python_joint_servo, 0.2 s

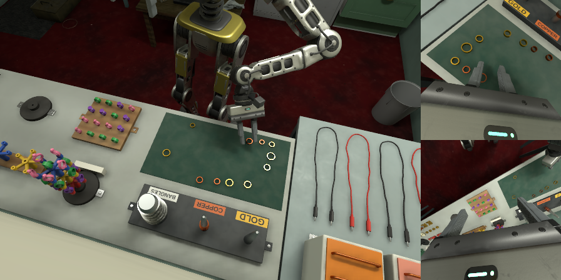R joints 128 4 -96 73 -53 98 -111, 402 35 401, 0 0 -100, 0 100 0, 110. L joints -4 59 -22 125 5 -84 -93, 394 400 47, 52 48 -71, 68 -73 0, 32. Torso joints 466. Base. Camera 799 484 759, -42 -24 -88, -51 86 1
right.servo_j([2.231, 0.076, -1.682, 1.276, -0.922, 1.709, -1.933])
right.gripper.move(0.110)
left.servo_j([-0.070, 1.035, -0.389, 2.173, 0.091, -1.466, -1.629])
left.gripper.move(0.032)
torso.move(0.466)
base.move(0.000, 0.000, 0.000)

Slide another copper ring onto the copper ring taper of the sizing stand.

left.servo_j([-0.129, 1.036, -0.393, 2.191, 0.046, -1.476, -1.567])
